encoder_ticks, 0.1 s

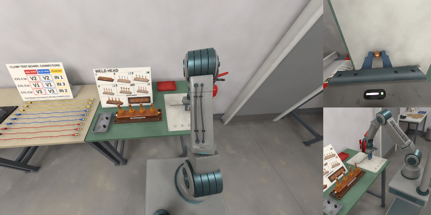R joints -5 38 -20 109 20 37 -29, 538 -87 17, 0 0 -100, -2 100 0, 26. Torso joints 497. Base. Head -2 50. Camera 1 147 679, 65 -3 -76, -4 -100 0
1990,2478,1822,3288,2280,2466,1721,26,497,0,0,2048,2020,2613

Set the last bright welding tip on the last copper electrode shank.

1989,2478,1822,3287,2280,2466,1722,0,497,0,0,2048,2021,2613
